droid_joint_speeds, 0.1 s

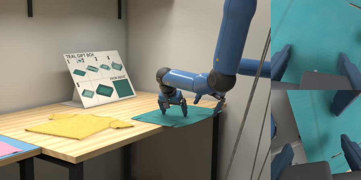R joints -34 -28 125 -16 -78 -49, 326 -122 46, 42 -5 -90, 90 -9 43, 94. L joints -24 6 86 32 -75 -64, 455 -71 21, 6 -58 -81, -99 -10 0, 93. Torso joints 700. Base. Camera -302 1498 414, 52 -84 -17, -85 -53 0

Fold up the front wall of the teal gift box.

[-0.01, 0.00, 0.00, -0.01, 0.00, 0.01, 0.00, 0.00, -0.03, 0.04, 0.00, -0.01, 0.00, 0.00, 0.000, 0.000, 0.000, 0.00]
